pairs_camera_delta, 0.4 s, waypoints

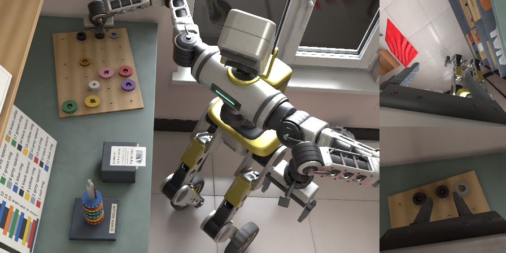R -372 -401 1867, -16 12 98, 98 -7 17, 49. L 247 200 1195, -10 61 78, -72 -59 37, 110. Base. Camera 1323, 9 -61 -78

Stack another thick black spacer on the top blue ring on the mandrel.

R: position x=-5 y=-17 z=+17 rotation rx=+0.0 ry=+0.9 rz=+1.8 | L: position x=+0 y=+0 z=+0 | base forward=+0 left=+0 turn_left=+0.0
